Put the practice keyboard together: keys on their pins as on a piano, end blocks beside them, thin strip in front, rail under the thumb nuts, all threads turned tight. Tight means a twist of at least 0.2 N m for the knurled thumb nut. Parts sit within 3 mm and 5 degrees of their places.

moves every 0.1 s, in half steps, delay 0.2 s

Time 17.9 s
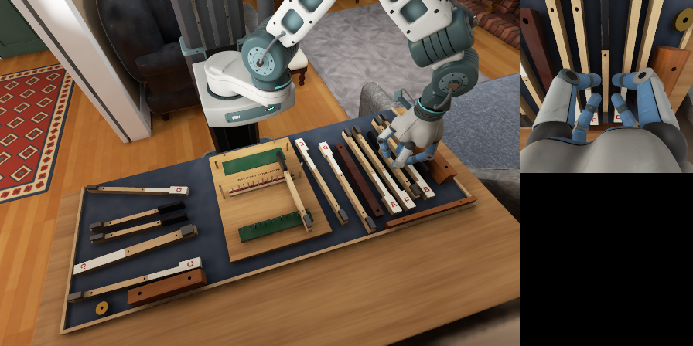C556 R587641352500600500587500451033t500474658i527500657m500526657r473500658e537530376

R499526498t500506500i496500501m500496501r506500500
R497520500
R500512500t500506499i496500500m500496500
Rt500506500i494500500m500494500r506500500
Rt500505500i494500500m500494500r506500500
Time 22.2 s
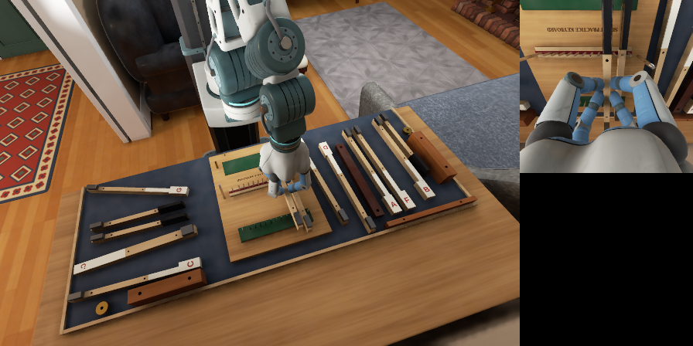C556 R507632326500600500587500451016t500484656i519500657m500519657r484500657e484517373

R500510500m501472483
R500510500m501472483
R500510500m501472483
R498510501m501472483
R500510500m501472483
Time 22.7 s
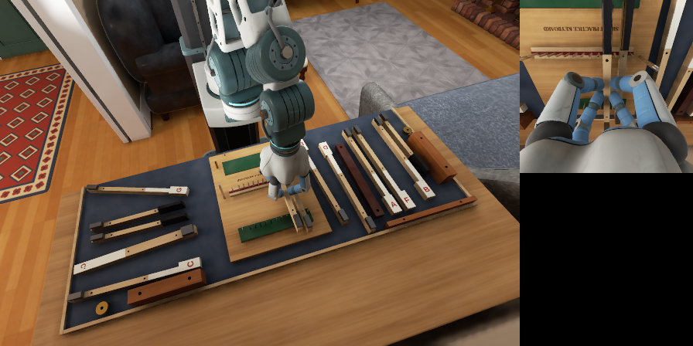C556 R507635326500600500587500451016t500484656i519500657m500519657r484500657e485517371

R500508500m501472483
Rm502472483
Rm502472483
Rm502472483
Rm502472483
Rt500513494i478500488m501478488r521500488
R500500500t500504498i492500496m500492496r507500496
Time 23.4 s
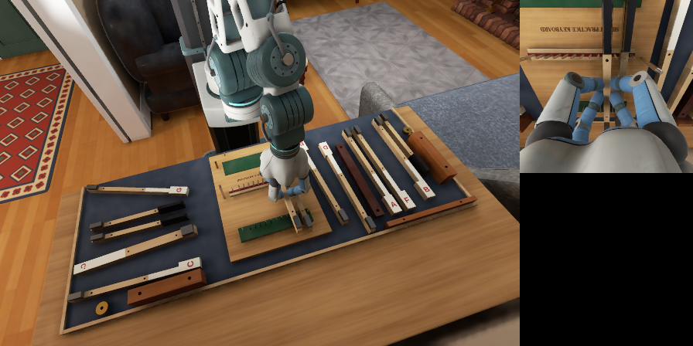C556 R507637326500600500587500451016t500484656i519500657m500519657r484500657e486517369

R500502500t500499500i501500500m500501500r499500500
Rt500497500i503500500m500503500r497500500
Rt500495500i505500500m500505500r495500500
Rt500493500i506500500m500506500r492500500
Rt500493500i506500500m500507500r492500500
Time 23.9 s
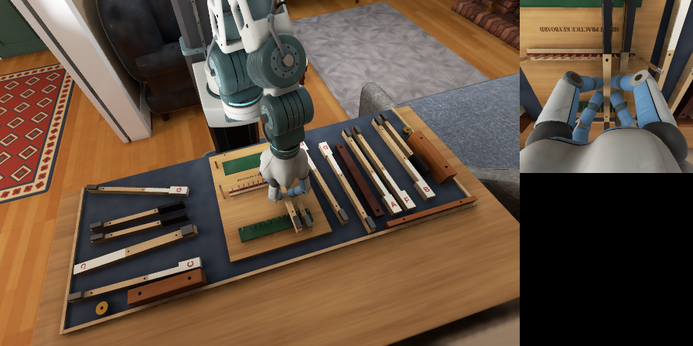C556 R507637326500600500587500451022t500481657i522500657m500522657r481500657e486517369

Ri502500500m500502500r495500500
Rt500498500r498500500
Rt500500501
R500492500
R500480500
R490464498502504499500
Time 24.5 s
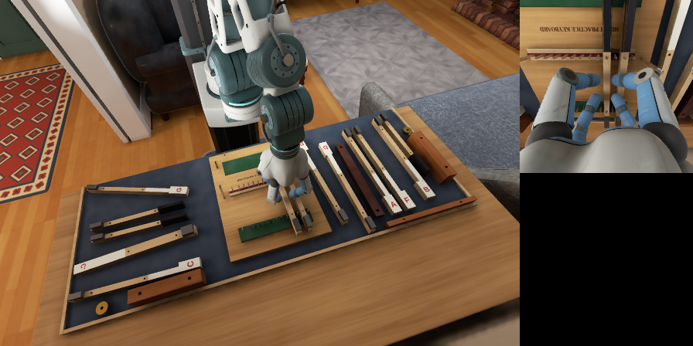C556 R507637326500600500587500451034t500473657i527500657m500527657r473500657e486517369

R475452495502512499500
R448454489500524500500
R423468484500536500500
R404482480500546500500
R391488477501552502500
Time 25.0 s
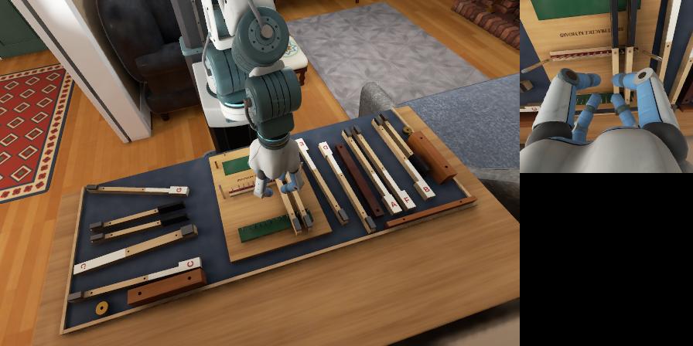C556 R499627325500600499581499441034t500474658i527500657m500526657r473500657e481516377

R388488477501554502500
R388490477500554500500
R387496476500554500500
R388506477501552502500
R388514477501552502500
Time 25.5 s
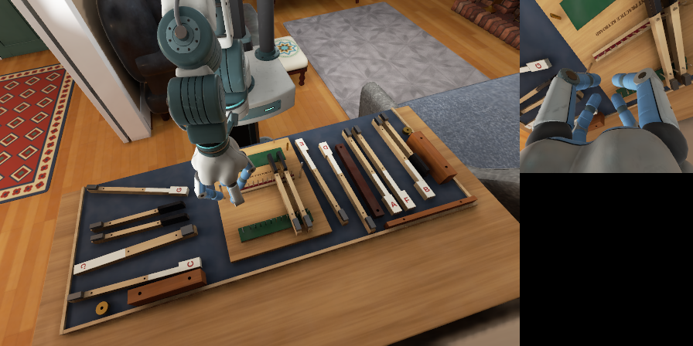C556 R471624319501600500546500411034t500474658i526500657m500526657r473500657e472516378

R388518477498554501500
R387518476498554501500
R387518476498554501500
R388518477498552501500
R390518479498552501500
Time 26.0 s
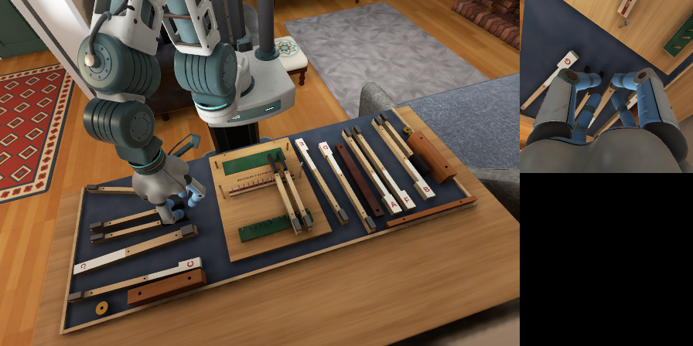C556 R442628313501600500499500400034t500474658i526500657m500526657r473500657e461517367

R397518478500550500500
R407520480500544500500
R427526486500534503500
R453538491500522503500
R476540494498512501500
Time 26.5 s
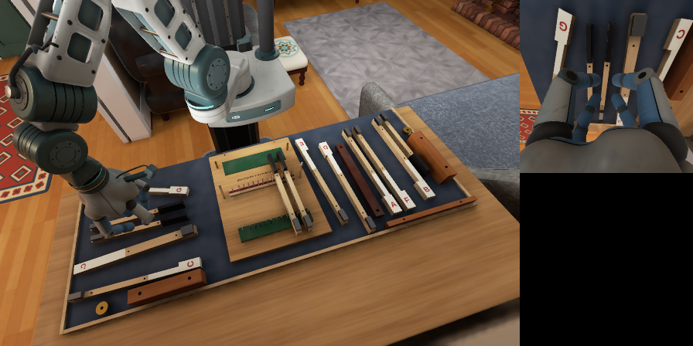C556 R415633307501600500457501410034t500474658i526500657m500526657r473500657e446522355

R490532498498506501500
R499518498
hold
hold
hold
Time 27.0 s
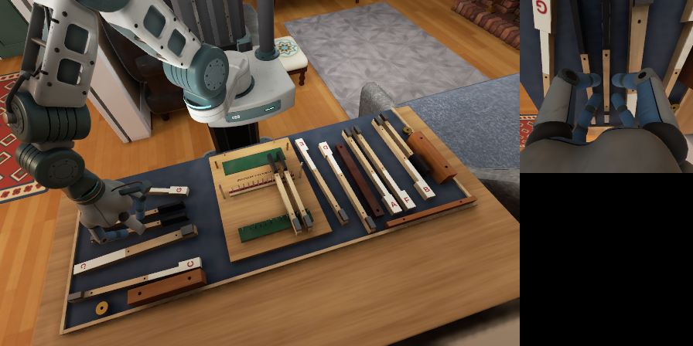C556 R410641306500600500449500414034t500474658i526500657m500526657r473500657e439526350

R501500502
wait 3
R502512499
R502524499
R502528499
R502526499t500505500i496500501m500496501r504500501
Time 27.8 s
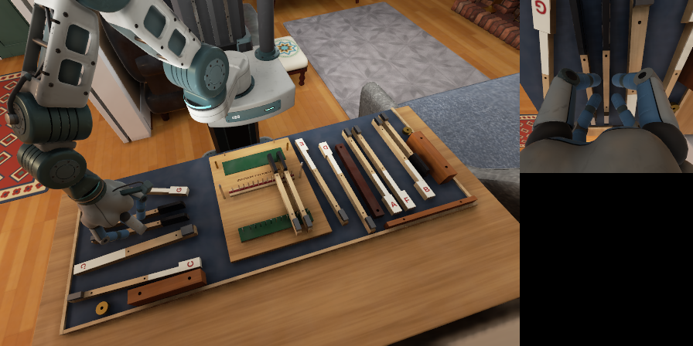C556 R411642306500600500449500414034t500474658i526500657m500526657r473500657e439526349

R500520500
R500514500t500505500i496500500m500496500r505500500
Rt500506500i494500500m500494500r506500500
Rt500506500i494500500m500494500r506500500
Rt500501500r506500500
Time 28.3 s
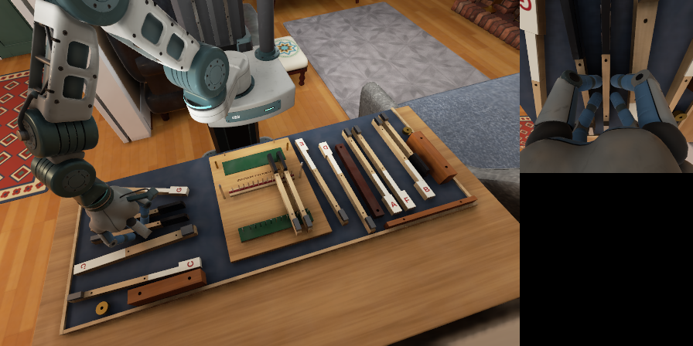C556 R411648306500600500449500414026t500478658i523500658m500523658r477500658e437528346

Rt500502499i497500499m500497499r502500499
Rt500510495i487500493m500487493r513500493
Rt500517491i476500486m500477486r523500486
Rt500521488i470500481m500470481r529500481
R500492500m500472482r528500482
